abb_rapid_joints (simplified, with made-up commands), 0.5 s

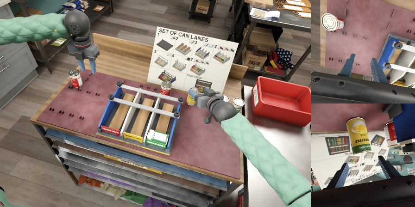R joints 107 57 -109 109 -102 13 20, 880 -189 122, 66 66 -34, -70 71 1, 75. L joints 113 57 -92 115 -71 100 -105, 658 271 195, 0 0 -100, 26 -97 0, 40. Torso joints 528. Camera 190 -282 756, 60 27 -75, 48 -87 7
T_ROB_R: MoveAbsJ [107.1,57.3,-109.3,108.6,-101.9,13.1,20.1], v10, fine, tool0;
T_ROB_R: g_MoveTo 75.2;
T_ROB_L: MoveAbsJ [113.4,56.9,-91.8,115.0,-71.0,100.3,-105.2], v10, fine, tool0;
T_ROB_L: g_MoveTo 40.2;
Set_torso [528.2];

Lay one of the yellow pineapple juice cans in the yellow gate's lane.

T_ROB_R: MoveAbsJ [105.0,56.1,-109.4,107.7,-106.5,11.5,22.9], v60, fine, tool0;
T_ROB_L: MoveAbsJ [113.5,56.8,-91.8,114.9,-70.9,100.4,-105.3], v10, fine, tool0;
Set_torso [526.2];
